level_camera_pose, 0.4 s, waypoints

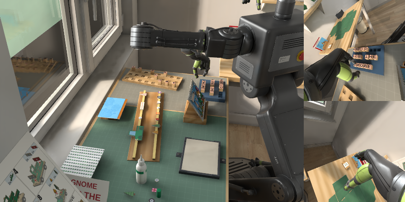R 517 489 1667, 0 100 0, -39 0 92, 96, tips 15 -12 123, 21 106 124, 4 106 125, -13 107 122, -28 104 102. L 245 757 1399, 0 100 1, -90 0 -43, 15, tips 15 -26 124, 15 -68 125, 7 -45 71, -10 -40 65, -21 -39 57. Base. Camera 853, 0 55 84, 100 -1 0
R629622667500600500461500592096t500500500i500500500m500500500r500500500l500500500 L561689600500600501410500457015t500500500i500500500m500500500r500500500l500500500 B500500500

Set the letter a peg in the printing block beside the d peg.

L542689604499600501439500421015t500501500m499500502r500500501l501500503
